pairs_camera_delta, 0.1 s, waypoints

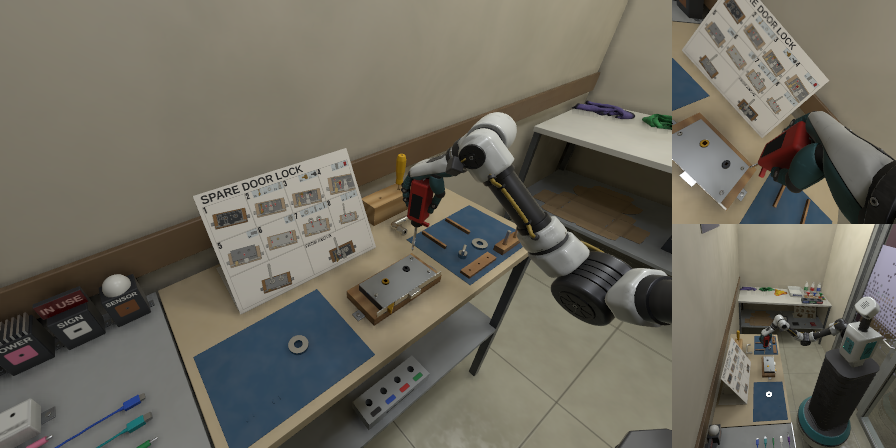R 198 -46 768, 1 77 63, -76 -41 50, 35, tips 13 21 124, 22 71 125, 5 71 125, -10 43 56, -22 42 51. Base. Camera 1452, -3 -79 -61

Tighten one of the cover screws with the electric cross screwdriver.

position x=-2 y=+5 z=-5 rotation rx=-0.3 ry=-0.4 rz=+0.1 grip=-14 thumb thumb_x=+5 thumb_y=+43 thumb_z=-18 index index_x=-2 index_y=-27 index_z=-10 middle middle_x=+0 middle_y=-25 middle_z=-11 ring ring_x=+0 ring_y=+0 ring_z=+0 little little_x=+1 little_y=-1 little_z=+0 | base forward=+0 left=+0 turn_left=+0.0
